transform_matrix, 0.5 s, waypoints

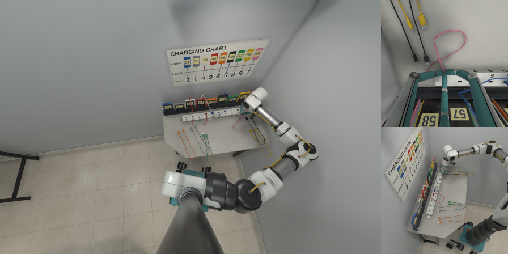R 611 -285 72, 10 3 -99, 17 98 5, 0, tips 0 -6 200, 6 4 201, -5 3 201. Base. Camera 38 2 1080, 35 8 -93, 20 -98 -1
matrix: -0.981 0.168 0.100 0.611 0.172 0.985 0.031 -0.285 -0.094 0.048 -0.994 0.072; gripper: 0.000; thumb: 0.000 -0.006 0.200; index: 0.006 0.004 0.201; middle: -0.005 0.003 0.201
base: 0.000 0.000 0.000

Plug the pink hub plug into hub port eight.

matrix: -0.916 0.132 0.379 0.619 0.197 0.971 0.139 -0.282 -0.350 0.202 -0.915 0.074; thumb: 0.000 0.002 0.197; index: -0.004 -0.003 0.197; middle: 0.005 -0.003 0.197
